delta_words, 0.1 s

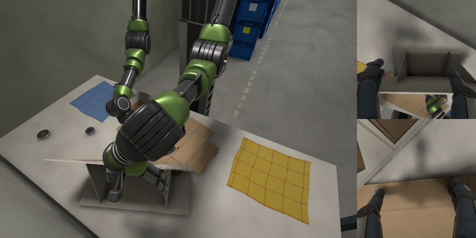R -191 673 414, -1 100 0, -77 -1 63, 126, tips 0 -75 145, 12 73 147, -12 74 147. L -117 433 157, 0 100 -5, -99 0 15, 126, tips 0 76 145, 12 -74 146, -12 -74 147. Base. Camera 693, -1 76 66, 100 2 0

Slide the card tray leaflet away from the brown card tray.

R left 1 down 14 away 4 tipaway 0 close 10t500505503i500495501m500487504 L left 33 down 2 away 1 tipaway 0t500499500i500500500m500501500 B500500500
